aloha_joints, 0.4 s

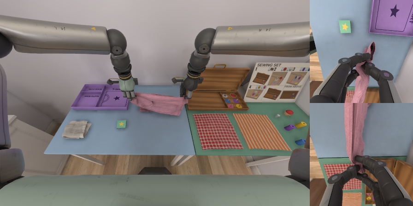R joints 116 33 -116 103 -73 16 154, 542 -181 991, 4 1 -100, 100 6 4, 2, tips 0 -10 143, 23 -6 143, 0 10 148, -23 -13 140. L joints 116 27 -115 103 -72 17 -17, 538 138 990, 4 0 -100, 100 -1 4, 1, tips 0 7 144, 23 12 141, 0 -11 149, -23 2 144. Torso joints 724. Base. Head 0 52. Camera 131 0 1444, 62 0 -79, 0 -100 0
[2.025, 0.478, -2.015, 1.789, -1.250, 0.301, -0.297, 0.01, 0.000, 0.007, 0.144, 0.023, 0.012, 0.141, 0.000, -0.011, 0.149, -0.023, 0.002, 0.144, 2.022, 0.583, -2.017, 1.799, -1.281, 0.282, 2.691, 0.01, 0.000, -0.010, 0.143, 0.023, -0.006, 0.143, 0.000, 0.010, 0.148, -0.023, -0.013, 0.140, 0.724, 0.000, 0.000, 0.000, -0.002, 0.901]

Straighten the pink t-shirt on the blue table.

[2.238, 0.497, -2.046, 1.910, -1.239, 0.444, -0.216, 0.00, 0.000, -0.015, 0.130, 0.023, 0.013, 0.139, 0.000, 0.009, 0.140, -0.023, 0.008, 0.141, 2.235, 0.604, -2.051, 1.920, -1.290, 0.426, 2.767, 0.00, 0.000, 0.012, 0.130, 0.023, -0.012, 0.140, 0.000, -0.010, 0.140, -0.023, -0.012, 0.140, 0.724, 0.000, 0.000, 0.000, -0.002, 0.901]
